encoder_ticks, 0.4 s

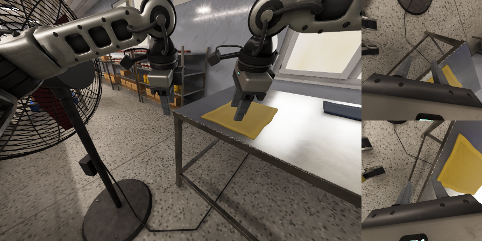R joints 133 25 -109 93 -66 82 -29, 468 -88 179, 28 0 -96, 96 2 28, 50. L joints 115 31 -85 95 -81 100 156, 466 112 180, 28 1 -96, 96 1 28, 50. Torso joints 228. Base. Head 10 30. Camera 129 16 326, 85 15 -50, 17 -98 0
3564,2335,803,3103,1300,2986,1713,50,3361,2400,1079,3127,1121,3182,3818,50,228,0,0,2048,2162,2390

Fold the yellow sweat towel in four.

3564,2333,803,3103,1300,2986,1713,50,3360,2402,1080,3129,1121,3181,3818,50,228,17,-1,1940,2162,2390
